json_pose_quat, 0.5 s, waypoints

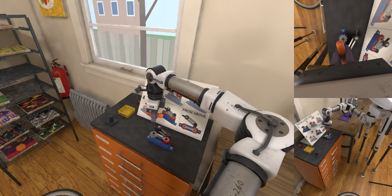R 741 -114 160, 1 0 -100, 91 -41 0, 15. Base. Head -8 33. Camera 258 -12 594, 83 -12 -55, -14 -99 0
{"arm": {"position": [0.741, -0.114, 0.160], "rotation": [0.001, 0.839, 0.545, 0.003], "gripper": 0.015}, "base": [0.000, 0.000, 0.000], "head": [-0.138, 0.577]}

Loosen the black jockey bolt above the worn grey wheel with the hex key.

{"arm": {"position": [0.741, -0.116, 0.160], "rotation": [-0.003, 1.000, -0.007, 0.005], "gripper": 0.000}, "base": [-0.001, 0.000, 0.000]}
